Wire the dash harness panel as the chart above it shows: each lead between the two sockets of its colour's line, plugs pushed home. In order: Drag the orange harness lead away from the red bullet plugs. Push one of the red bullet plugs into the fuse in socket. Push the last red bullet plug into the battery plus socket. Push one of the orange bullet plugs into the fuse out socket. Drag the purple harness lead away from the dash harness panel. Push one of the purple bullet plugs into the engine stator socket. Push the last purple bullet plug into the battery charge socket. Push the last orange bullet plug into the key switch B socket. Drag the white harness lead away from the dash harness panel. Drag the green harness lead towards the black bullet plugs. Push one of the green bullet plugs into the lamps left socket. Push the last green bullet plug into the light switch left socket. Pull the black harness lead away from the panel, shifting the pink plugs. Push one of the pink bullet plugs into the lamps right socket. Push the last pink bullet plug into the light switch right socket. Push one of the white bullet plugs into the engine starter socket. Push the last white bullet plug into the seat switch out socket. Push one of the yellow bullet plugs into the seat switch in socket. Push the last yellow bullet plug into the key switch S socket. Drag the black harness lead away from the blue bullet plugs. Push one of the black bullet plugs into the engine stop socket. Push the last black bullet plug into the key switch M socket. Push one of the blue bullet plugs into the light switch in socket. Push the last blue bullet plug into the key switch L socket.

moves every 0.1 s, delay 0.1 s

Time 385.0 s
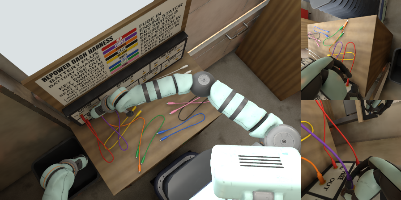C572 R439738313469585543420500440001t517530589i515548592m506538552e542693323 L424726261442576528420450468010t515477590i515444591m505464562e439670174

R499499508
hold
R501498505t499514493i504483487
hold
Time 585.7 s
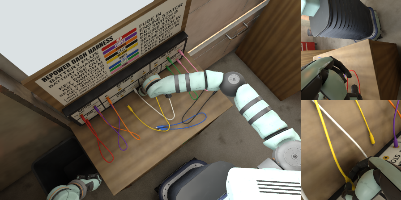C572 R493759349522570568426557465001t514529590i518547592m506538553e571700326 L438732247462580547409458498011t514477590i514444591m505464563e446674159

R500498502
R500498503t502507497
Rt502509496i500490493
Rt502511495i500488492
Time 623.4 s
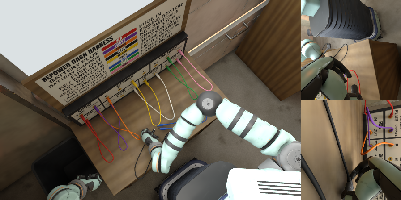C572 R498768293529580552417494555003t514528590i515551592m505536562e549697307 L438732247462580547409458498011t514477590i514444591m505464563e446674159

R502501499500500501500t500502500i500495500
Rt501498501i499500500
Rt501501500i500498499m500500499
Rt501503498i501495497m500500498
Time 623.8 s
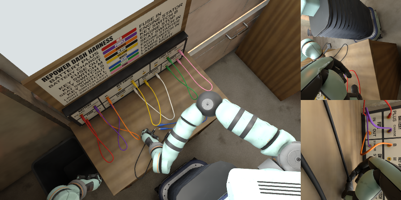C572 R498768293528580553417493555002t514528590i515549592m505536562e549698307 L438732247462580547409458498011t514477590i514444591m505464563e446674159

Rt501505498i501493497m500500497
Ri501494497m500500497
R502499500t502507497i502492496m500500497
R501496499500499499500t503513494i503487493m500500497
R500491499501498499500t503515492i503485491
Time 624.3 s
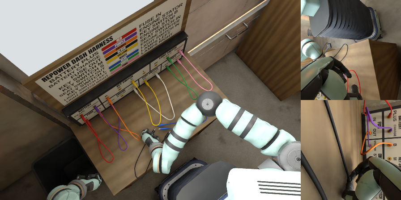C572 R498768293528580553417493555001t514529589i516549591m505536559e549698307 L438732247462580547409458498011t514477590i514444591m505464563e446674159

R499484501501494498500i502486492m500500497
R498480503501489496500t501511495i502490495
R495483506502485494500t500508496i501493496m500500498
R492487509502482493500i501492495m500500498
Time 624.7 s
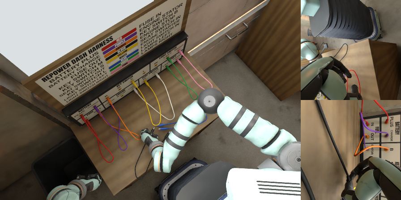C572 R497762294526578556412496546001t515529590i516548592m505537555e550694309 L438732247462580547409458498011t514477590i514444591m505464563e446674159

R491491511500481493500t501510495i501490494m500501498
R490493512497482493500t502512494i503488493
R489494512496483492500t502513493i503487492
R489495513495484492500t502515492i503486491
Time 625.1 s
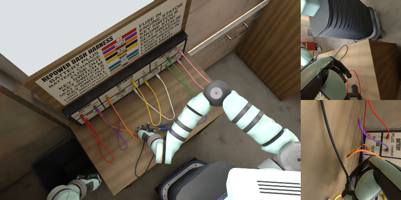C572 R492758299518576562402506521001t514529590i515548592m505537553e555691315 L438732247462580547409458498011t514477590i514444591m505464563e446674159

R489496514495485491500t502516490i503485489
R489498515497486490500
R490500517499486490500i503485490
R490501518500485490500
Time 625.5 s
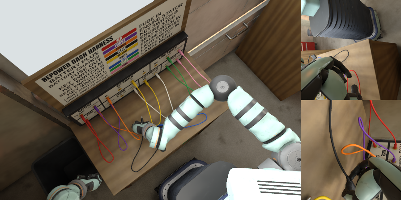C572 R486758305515577562402521497000t514530589i516547591m505537553e559689318 L438732247462580547409458498011t514477590i514444591m505464563e446674159

R491501518501485490500
R492502518503485490500
R492502517503485489500
R492501515503485489500
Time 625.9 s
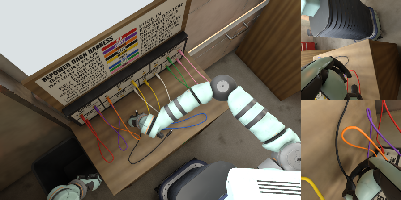C572 R482759313513574566410537476000t514530589i515548592m505537553e559690318 L438732247462580547409458498011t514477590i514444591m505464563e446674159

R491499513502485490500
R490498512501486490500
R489498514501488491500
R487498516501490493500
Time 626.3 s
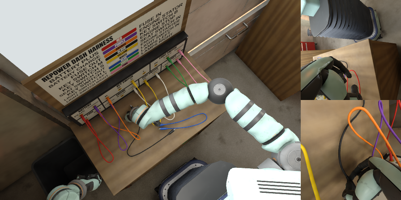C572 R477759320510570571425552459000t514530590i515548592m505537553e556691315 L438732247462580547409458498011t514477590i514444591m505464563e446674159

R487499516500493495500
R489500514
R493500510
R497499506
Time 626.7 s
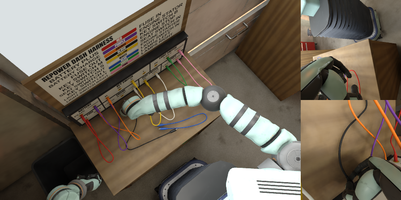C572 R471760327508570571434557452000t514530590i515548592m505537553e551695310 L438732247462580547409458498011t514477590i514444591m505464563e446674159

Rt503514492i503486490
Rt502509495i502490493m500501499
R502498500t502506497i502493495
hold
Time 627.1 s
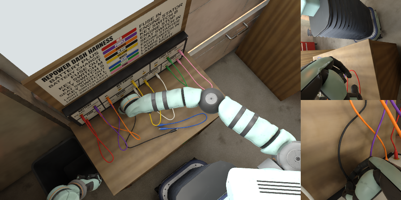C572 R469760328508569571434557452000t514530590i516548592m505538553e550696309 L438732247462580547409458498011t514477590i514444591m505464563e446674159

Ri499493496
hold
hold
hold
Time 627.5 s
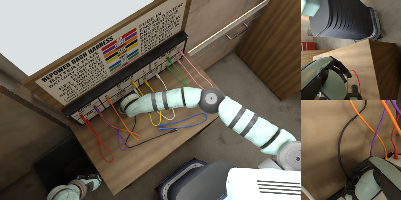C572 R469760328508569572434557452001t515529590i515548591m505538552e550696309 L438732247462580547409458498011t514477590i514444591m505464563e446674159

hold
R501498500496501501500
R500497501491502503500
R500497501489503504500
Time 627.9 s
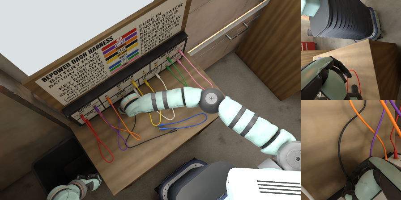C572 R469760328508571570433556451001t515529590i515548591m505538552e550697309 L438732247462580547409458498011t514477590i514444591m505464563e446674159

R501497501489503503500
R501497501489503503500
R501497501490502504500
R501498501494501503500
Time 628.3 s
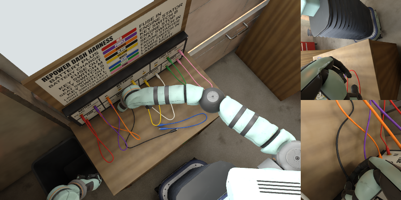C572 R469760329507581558429545446001t515529590i515548591m505538552e552698310 L438732247462580547409458498011t514477590i514444591m505464563e446674159

hold
hold
R502498499
hold
R501498500500501500500
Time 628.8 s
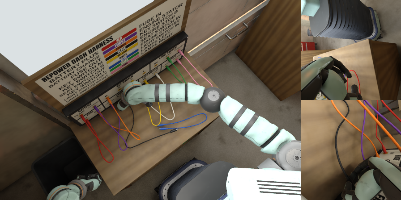C572 R468760329506585552427539444001t515529590i515548591m505538552e552699311 L438732247462580547409458498011t514477590i514444591m505464563e446674159

R501498501
R501498501
R501498501
R501498502
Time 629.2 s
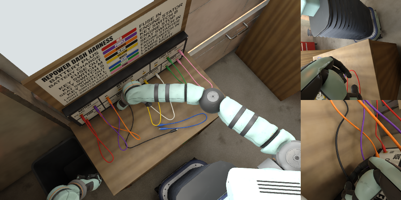C572 R468760329506585552426539445001t515529590i515548591m505538552e552699310 L438732247462580547409458498011t514477590i514444591m505464563e446674159

R501498502
R500499501
R500498502
hold
